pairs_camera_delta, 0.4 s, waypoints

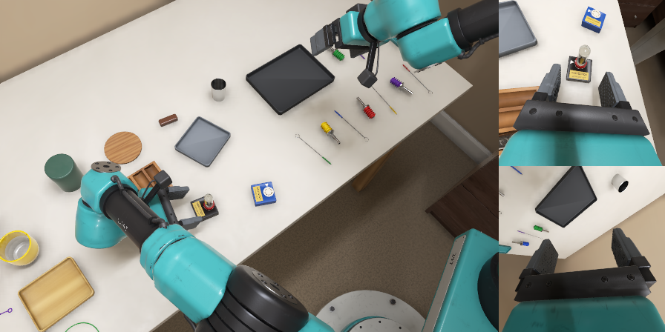R 180 -250 831, -44 10 89, -89 8 -45, 91. L -134 90 859, 74 -6 67, 42 82 -39, 64. Camera 872, 5 -44 -90

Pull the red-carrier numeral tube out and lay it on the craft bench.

R: position x=-36 y=+28 z=-4 rotation rx=-14.0 ry=+2.1 rz=+7.3 grip=-39 | L: position x=+27 y=-1 z=+32 rotation rx=+0.0 ry=+0.0 rz=+0.0
